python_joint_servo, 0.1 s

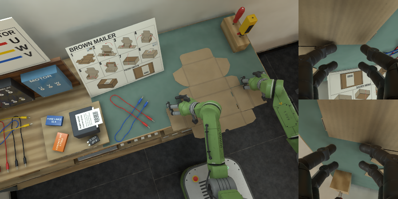R joints -5 -20 54 65 141 83 69, 579 -219 30, 51 -21 -84, 0 97 -24, 39, tips 18 -28 146, 18 27 146, -18 28 146, -18 -27 146. L joints -12 -3 17 92 124 94 87, 571 212 32, 51 36 -78, -30 92 23, 40, tips 18 28 147, 18 -28 146, -18 -28 147, -18 28 147. Torso joints 768. Base. Camera 303 429 1092, 29 -9 -95, -30 -95 0
right.servo_j([-0.084, -0.355, 0.949, 1.138, 2.455, 1.443, 1.200])
right.gripper.move(0.039)
right.move_thumb(0.018, -0.028, 0.146)
right.move_index(0.018, 0.027, 0.146)
right.move_middle(-0.018, 0.028, 0.146)
right.move_ring(-0.018, -0.027, 0.146)
left.servo_j([-0.209, -0.053, 0.297, 1.597, 2.162, 1.638, 1.511])
left.gripper.move(0.040)
left.move_thumb(0.018, 0.028, 0.147)
left.move_index(0.018, -0.028, 0.146)
left.move_middle(-0.018, -0.028, 0.147)
left.move_ring(-0.018, 0.028, 0.147)
torso.move(0.768)
base.move(0.000, 0.000, 0.000)

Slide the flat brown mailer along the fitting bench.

right.servo_j([-0.083, -0.354, 0.948, 1.136, 2.459, 1.445, 1.198])
right.gripper.move(0.047)
right.move_thumb(0.018, -0.030, 0.146)
right.move_index(0.018, 0.035, 0.148)
right.move_middle(-0.018, 0.029, 0.146)
right.move_ring(-0.018, -0.029, 0.146)
left.servo_j([-0.207, -0.053, 0.296, 1.592, 2.165, 1.647, 1.497])
left.gripper.move(0.044)
left.move_thumb(0.018, 0.029, 0.147)
left.move_index(0.018, -0.032, 0.147)
